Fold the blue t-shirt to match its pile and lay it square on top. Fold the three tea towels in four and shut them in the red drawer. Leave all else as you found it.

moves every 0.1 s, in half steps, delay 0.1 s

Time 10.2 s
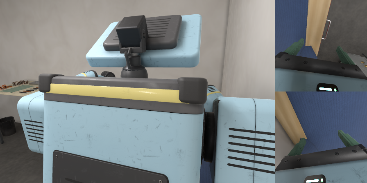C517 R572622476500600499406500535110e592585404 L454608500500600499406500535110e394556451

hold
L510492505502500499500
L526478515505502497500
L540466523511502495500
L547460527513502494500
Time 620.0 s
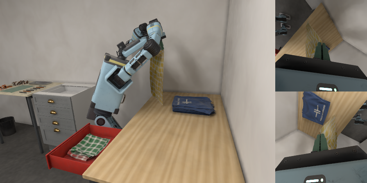C517 R551525630532595507408532479001e523516563 L533524708531595507592468521002e476517753

R490498480 L509498492
R497498495500502500500
R500500500
hold
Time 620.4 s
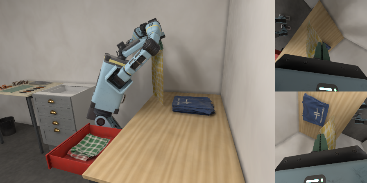C517 R550524628532595506407532482001e522515561 L535524707532595506593468518002e477517753

hold
hold
hold
hold
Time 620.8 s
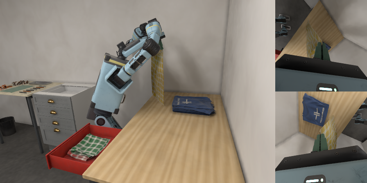C517 R550524627532595506407532482001e522515561 L535524707532595506593468518002e477517753

hold
hold
hold
hold
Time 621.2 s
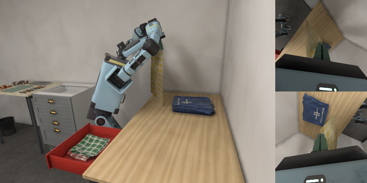C517 R550525627532595506407532482001e522515561 L535524707532595506593468518002e477517753

hold
hold
hold
hold
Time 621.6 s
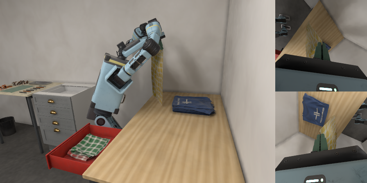C517 R550525627532595506407532482001e522515561 L535524707532595506593468518002e477517753

hold
hold
hold
hold
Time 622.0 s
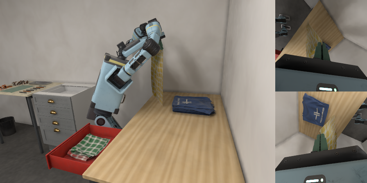C517 R550525627532595506407532482001e522515561 L535524707532595506593468518002e477517753

hold
hold
hold
hold
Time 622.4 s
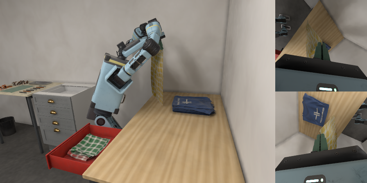C517 R550525627532595506407532482001e522515561 L535524707532595506593468518002e477517753

hold
hold
hold
hold
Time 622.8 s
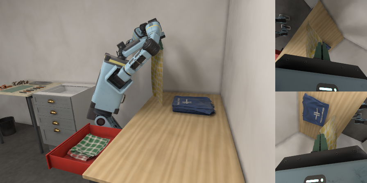C517 R550525627532595506407532482001e522515561 L535524707532595506593468518002e477517753

hold
B500500499
B500500493
B500500485
B500500476
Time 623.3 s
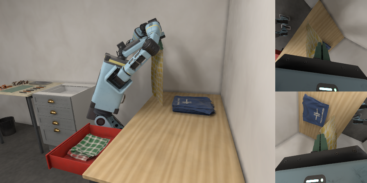C517 R550524626532595505407532483001e522515560 L536524706532595506593468517002e478517752

B499500467
B499500459
B500501452
B500501445
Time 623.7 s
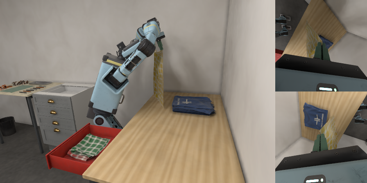C517 R548524614532595502406532493001e514515552 L542524695532595502594468507002e489517748

L501500502 B499500439
B499500434
B499501430
B499501426
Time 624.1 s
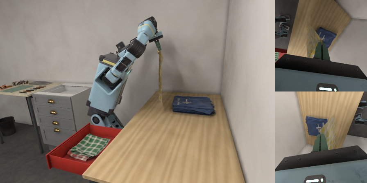C517 R541525593532595496406532512001e496515540 L551524674532595496594468488002e508517737

B499501423
B499500421
B499500420
B499501420
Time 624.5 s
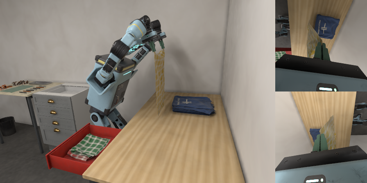C517 R524525567530595487413532537001e464515527 L556524642529595488587468463002e534517711

B499501421
B499501423
B499501425
B500500429
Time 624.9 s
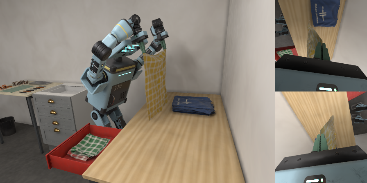C517 R505525548526595481424532556001e437515524 L554524614526595481576468443002e548517687

B500500434
B499500439
B499501445
B499501452
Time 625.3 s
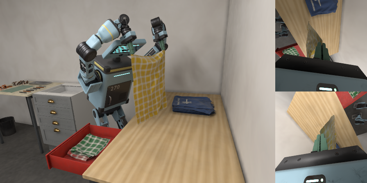C517 R486525537522595476436532570001e415515526 L546524592522595476564468430002e555517664

B500500459
B500500467
B500500475
B500500484
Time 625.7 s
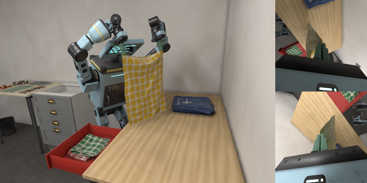C517 R475525532519595474444532576001e403515529 L541524580519595474556468424002e557517652

B500500493
hold
hold
hold
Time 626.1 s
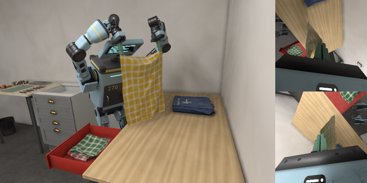C517 R474525532518595474445532577001e402515530 L540524579519595474555468423002e557517650

hold
hold
hold
hold
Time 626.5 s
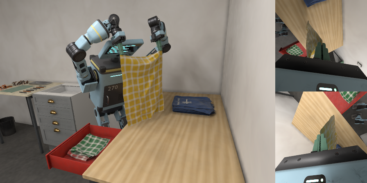C517 R474525532518595474445532577001e402515530 L540524579519595474555468423002e557517650

hold
hold
hold
hold
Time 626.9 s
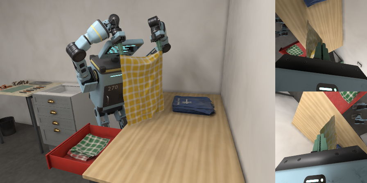C517 R474525532518595474445532577001e402515530 L540524579519595474555468423002e557517650

hold
hold
hold
hold
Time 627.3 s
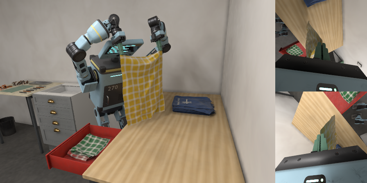C517 R474525532518595474445532577001e402515530 L540524579519595474555468423002e557517650

hold
hold
hold
hold
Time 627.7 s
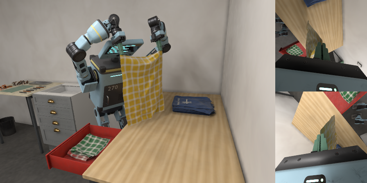C517 R474525532518595474445532577001e402515530 L540524579519595474555468423002e557517650

hold
hold
hold
hold
